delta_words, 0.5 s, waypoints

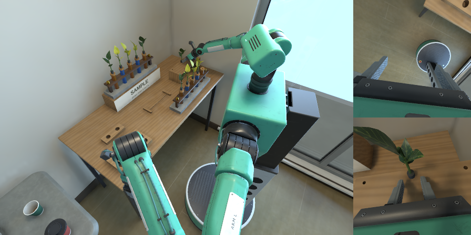R 74 875 1454, -59 70 39, 55 1 83, 38. L -123 629 266, 0 100 0, 35 0 94, 110. Base. Camera 1852, 0 75 66, 100 0 0

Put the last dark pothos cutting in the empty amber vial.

R left 23 down 10 away 13 L right 0 tipaway 0 B500500500
